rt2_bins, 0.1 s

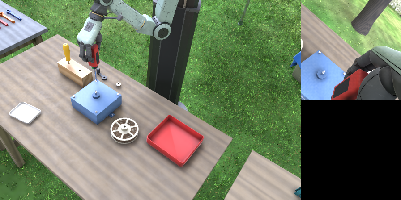R 385 -305 235, -3 1 -100, 95 -31 -3, 35, tips 13 28 148, 32 80 149, 10 84 149, -14 53 67. Camera 1288 113 1021, -67 -10 -74, -22 97 7

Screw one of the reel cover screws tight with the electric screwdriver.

0 128 128 128 128 128 128 211 128 128 128 128 128 128 128 128 128 128 128 128
